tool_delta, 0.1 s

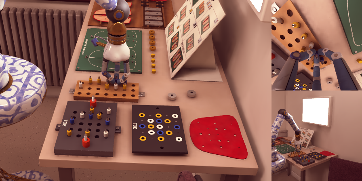R -38 663 990, -1 100 0, 89 0 46, 8, tips 0 -12 146, 10 6 146, -11 6 147. Base. Camera 702, 3 58 81, 100 -4 0

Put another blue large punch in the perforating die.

R500500481500500500492t500508497i488494493m512494493 B500500500
